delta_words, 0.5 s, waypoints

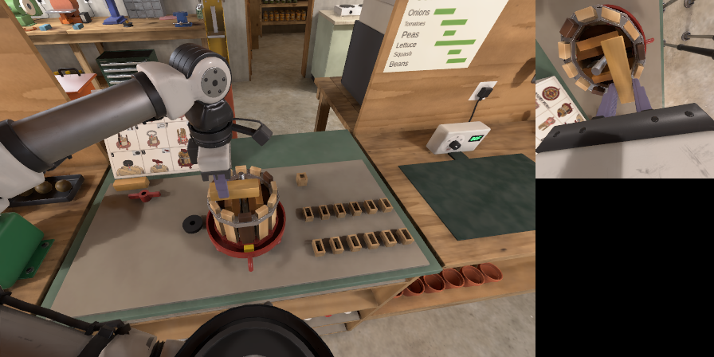R -92 344 312, 0 100 0, 13 0 -99, 27. Base. Camera 1469, 0 72 70, 100 0 0

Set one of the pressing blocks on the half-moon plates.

R right 15 down 15 away 8 ccw 1 close 11 B500500500
